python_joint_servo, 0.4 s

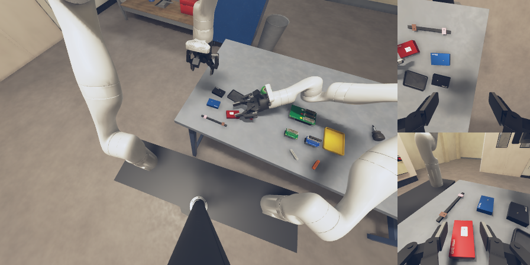R joints -29 63 -55 99 -20 49 114, 440 -46 905, -31 84 -44, 94 34 0, 58. L joints -6 30 -40 78 19 79 146, 514 177 1025, 0 0 -100, 0 100 0, 85. Camera 1 19 1483, 39 13 -91, 32 -95 0
right.servo_j([-0.504, 1.107, -0.967, 1.736, -0.350, 0.848, 1.998])
right.gripper.move(0.058)
left.servo_j([-0.100, 0.516, -0.702, 1.367, 0.330, 1.375, 2.541])
left.gripper.move(0.085)

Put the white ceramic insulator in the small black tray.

right.servo_j([-0.526, 1.127, -0.976, 1.763, -0.362, 0.811, 2.018])
